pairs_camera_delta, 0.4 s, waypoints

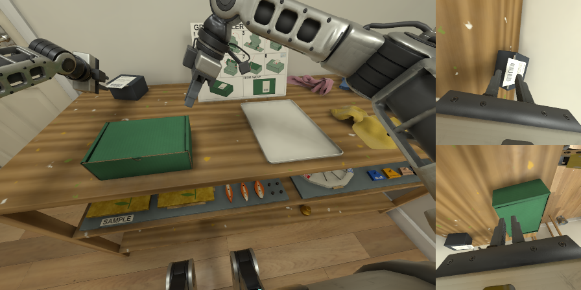R -75 -119 383, -47 67 58, 15 71 -69, 13. L -435 -239 556, -18 -13 98, 10 -99 -11, 30. Base. Head -8 46. Camera 1143, 0 -69 -72

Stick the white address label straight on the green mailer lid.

R: position x=+0 y=+0 z=+0 | L: position x=+2 y=-9 z=+39 rotation rx=-0.1 ry=-0.6 rz=-0.7 | base forward=+0 left=+0 turn_left=+0.0
